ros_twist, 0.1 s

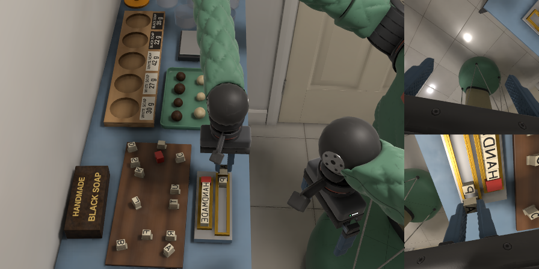R 652 -61 70, 0 0 -100, 92 -39 0, 17. L 595 242 250, 0 0 -100, 0 -100 0, 110. Camera 974 611 1038, -24 -61 -76, -93 36 1

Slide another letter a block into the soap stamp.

right_twist: {linear: {x: 0.000, y: -0.001, z: 0.000}, angular: {x: 0.00, y: 0.00, z: 0.00}}
right_gripper: {position: 0.000}
left_twist: {linear: {x: 0.000, y: -0.001, z: 0.000}, angular: {x: 0.00, y: 0.00, z: 0.00}}
left_gripper: {position: 0.110}
